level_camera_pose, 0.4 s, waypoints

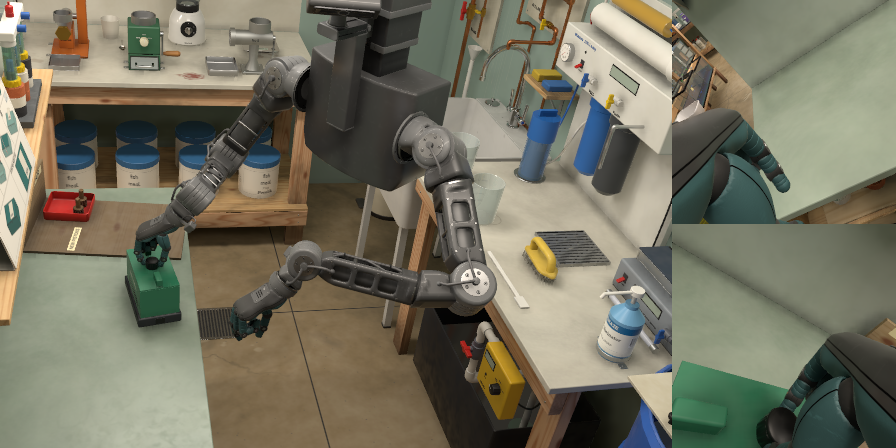R -325 1208 1608, 0 100 0, -100 0 -3, 15, tips 15 26 125, 15 67 125, 6 45 63, -10 43 56. L -54 1153 1305, 0 100 0, 93 1 36, 16, tips 15 -25 124, 16 -68 125, 6 -43 74, -10 -40 66. Base. Camera 1342, 6 54 84, 99 -12 0
R419802652500600500400500497015t500500500i500500500m500500500r500500500 L487788576500600500593501536016t500500500i500500500m500500500r500500500 B500500500

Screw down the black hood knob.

R419802651500600501401500490015t500498500i500502500 L486788576499600500593501536016m500499500r500500499
